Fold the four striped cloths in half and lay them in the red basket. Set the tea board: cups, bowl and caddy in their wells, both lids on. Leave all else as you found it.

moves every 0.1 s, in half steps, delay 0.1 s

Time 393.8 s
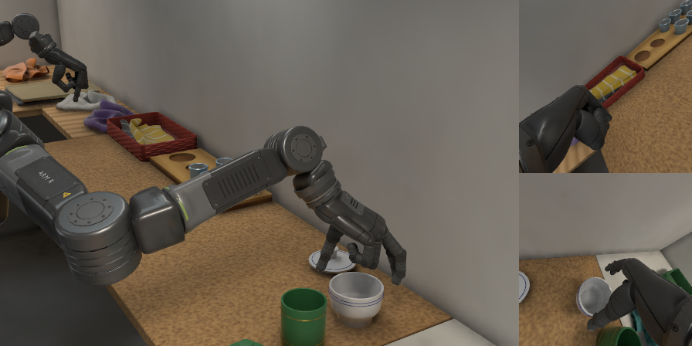C521 R537632475501600506596500473096t515488623i524606624m506606625r490540566l478539559e446601440 L375617689503599490406500467000t521456581i517452625m506457574r490460566l478461560e281588656

R498508500498500500500
R498510500
R498510500
R498510500
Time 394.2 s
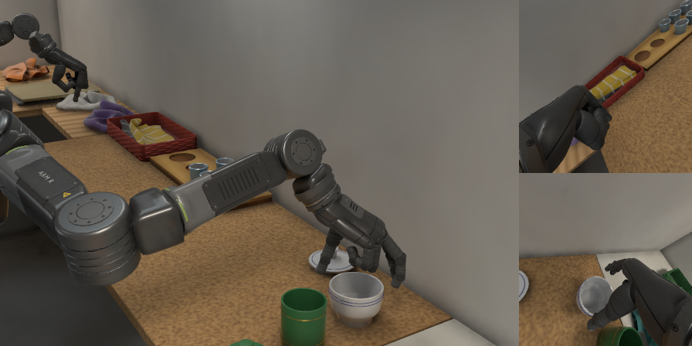C521 R537635475501600505596500473096t515488623i524606624m506606625r490540566l478539559e446601439 L375617689503599490406500467000t521456581i517452625m506457574r490460566l478461560e281588656

R498510500
R498508500
R498508500
R498510500
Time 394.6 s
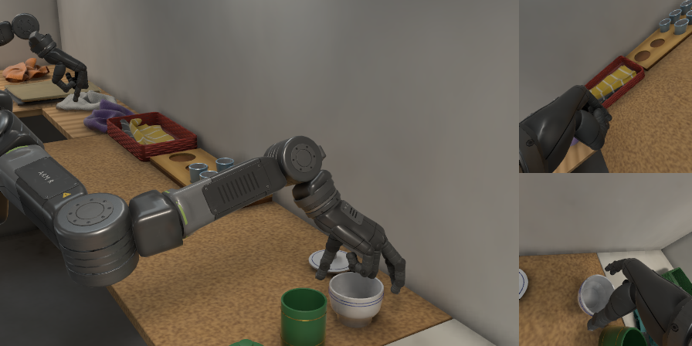C521 R537637475501600505596500473096t515488623i524606624m506606625r490540566l478539559e445601439 L375617689503599490406500467000t521456581i517452625m506457574r490460566l478461560e281588656

R498512500
R498510500
R500510500
R500510500
